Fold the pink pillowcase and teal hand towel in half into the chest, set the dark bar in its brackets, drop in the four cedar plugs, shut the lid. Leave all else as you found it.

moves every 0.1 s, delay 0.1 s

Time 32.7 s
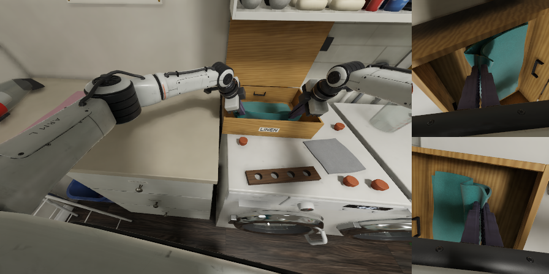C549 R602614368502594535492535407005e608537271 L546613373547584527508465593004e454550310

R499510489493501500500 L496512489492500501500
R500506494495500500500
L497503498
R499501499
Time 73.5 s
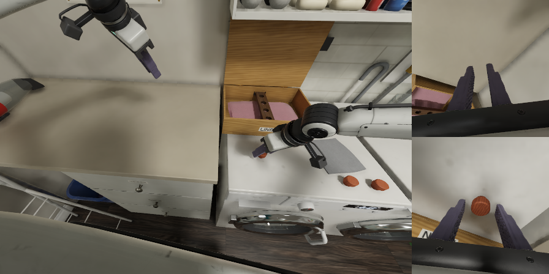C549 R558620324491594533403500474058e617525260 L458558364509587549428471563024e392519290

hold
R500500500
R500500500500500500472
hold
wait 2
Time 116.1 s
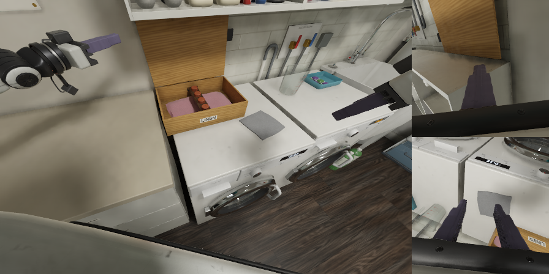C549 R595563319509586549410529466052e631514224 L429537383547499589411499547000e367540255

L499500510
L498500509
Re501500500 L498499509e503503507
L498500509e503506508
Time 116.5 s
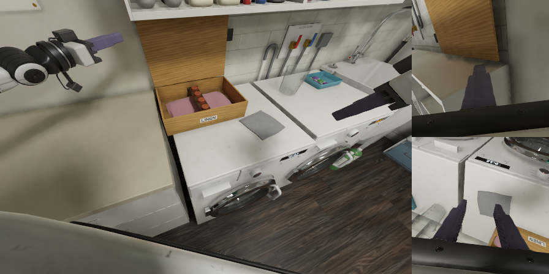C549 R595563319509586549410529466052e631514224 L429537387546499589411499546000e368539259

L498502510
Re500499500 L498499510e503505508
Re500502500 L497500520e507515517
L495502535499502500500e515520531
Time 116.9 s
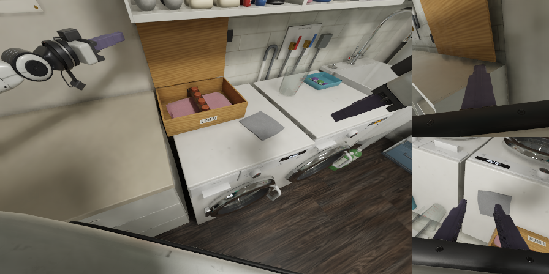C549 R595563319509586550410529466052e631514224 L429537392545499589411499545000e369540262

L495499548e522519541
L496503552e528521545
L495501544e527513538
L495499536
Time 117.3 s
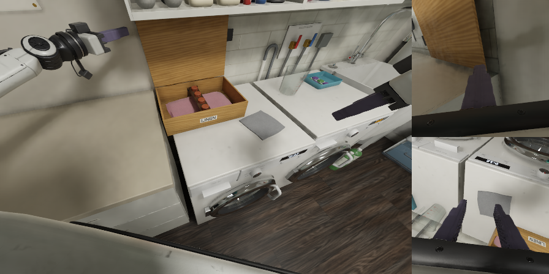C549 R595563319509586549410529466052e631514224 L427537409547500588412500547000e378548277

L497498527500499500500
L499500518
L499500509
hold
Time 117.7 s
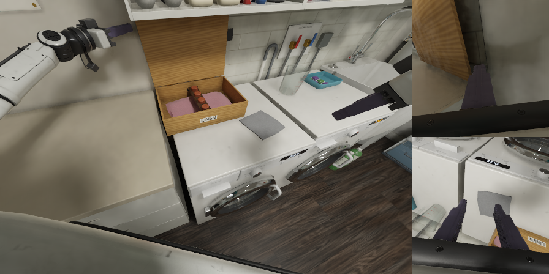C549 R595563319509586549410529466052e631514224 L426537421547500588412500547000e387551288

L499499500
L499499500500500500500
hold
hold
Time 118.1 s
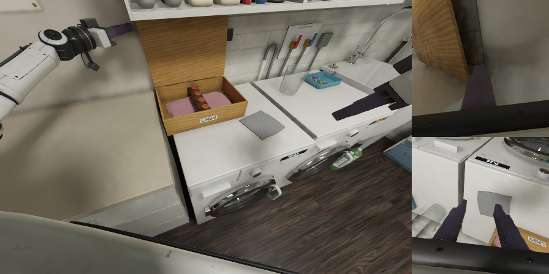C549 R595563319509586549410529466052e631514224 L426537422547500588412500547000e388551289

L502500504
L505500509
L508500515
L511500519
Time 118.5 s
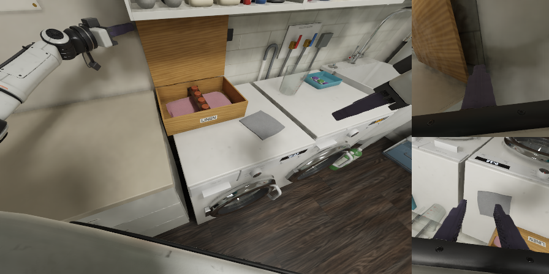C549 R595563319509586549410529466052e631514224 L427537424547500588412500547000e390551291

L511500518
L508500514
L505500506
L505500501499500501500
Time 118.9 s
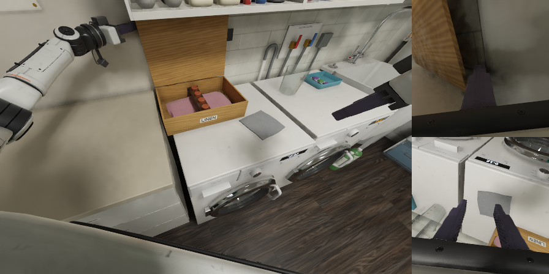C549 R595563319509586550410529466052e631514225 L431537431548500588412500548000e398550298

L510499491498500501500
R501501500 L512499479496499502500
L509499469495499503500e467476474
Re500500500 L512501463495499503500e469470472
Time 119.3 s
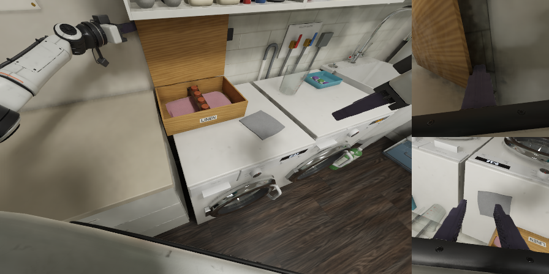C549 R595563318509587549410529466052e632514224 L434537425546505589411500546000e388544290

L514505463494499503500e475471473
L515507464493500502500
L515510465493500502500
L516513464493500503500
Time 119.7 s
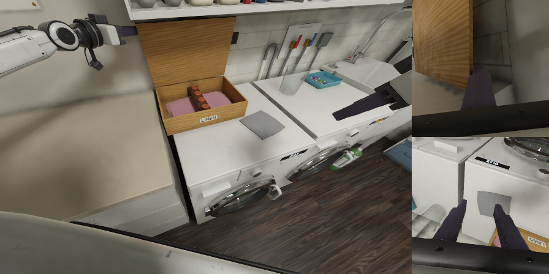C549 R595563318509587549410529466052e632514224 L439538411544514589410499545000e381534282

L517516464492499504500
R500500500 L517518466492499503500
L517520468493500503500
L517523470493500503500
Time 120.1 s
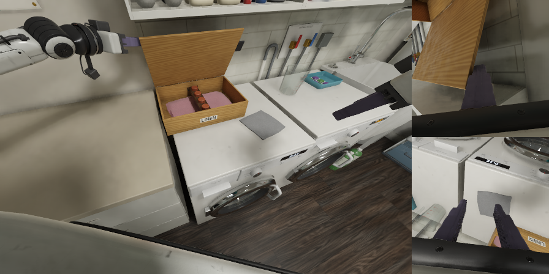C549 R595563319509586549410529466052e632514224 L444545396541526588409499542000e375534274

L516527472493499503500
L516530474493499503500
L514532476493499503500
L512534478493499503500
